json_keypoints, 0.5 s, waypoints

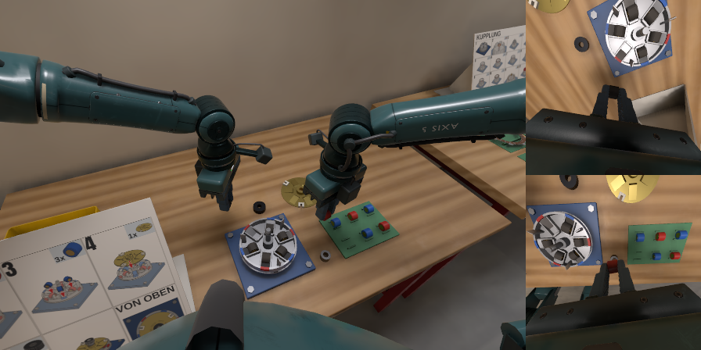R 403 -186 140, 0 0 -100, 44 -90 0, 17. L 458 23 140, 0 -1 -100, -94 34 0, 17. Base. Head -8 45. Camera 110 -11 565, 70 -10 -71, -14 -99 0
{"right": {"points": [402.9, -185.5, 259.8, 395.1, -169.3, 139.8, 411.1, -202.4, 139.9]}, "left": {"points": [457.6, 24.0, 260.3, 440.4, 29.5, 140.3, 474.9, 17.0, 140.3]}, "base": [0.0, 0.0, 0.000], "head": [-0.136, 0.789]}

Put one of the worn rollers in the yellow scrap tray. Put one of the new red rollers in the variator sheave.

{"right": {"points": [419.7, -61.7, 252.1, 413.7, -53.7, 132.1, 427.4, -68.9, 132.1]}, "left": {"points": [493.0, 110.8, 260.1, 483.7, 107.9, 140.1, 503.0, 113.2, 140.1]}, "base": [0.0, -0.2, 0.000]}
